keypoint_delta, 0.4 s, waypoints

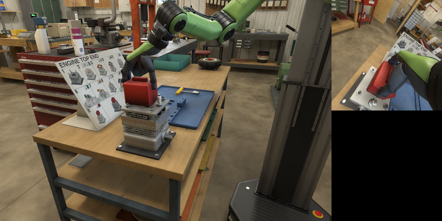R -85 201 643, 1 100 -4, -94 2 35, 86, tips 16 -2 125, 21 99 125, 4 99 126, -13 99 122. Base. Camera 1240, 0 42 91, 100 1 0

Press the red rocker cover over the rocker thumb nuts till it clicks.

R500508499487500507513500497t503555492i500467501m501484500r500492501
